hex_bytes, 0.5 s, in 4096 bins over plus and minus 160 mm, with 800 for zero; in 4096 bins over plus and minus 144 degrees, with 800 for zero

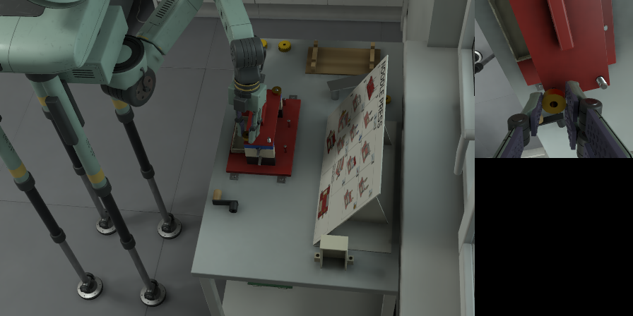R -126 1417 1138, -9 98 -19, 90 0 -43, 24. Base. Camera 1560, -9 80 59, 99 11 0

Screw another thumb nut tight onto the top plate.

80C7FF844800800800B6A800800800
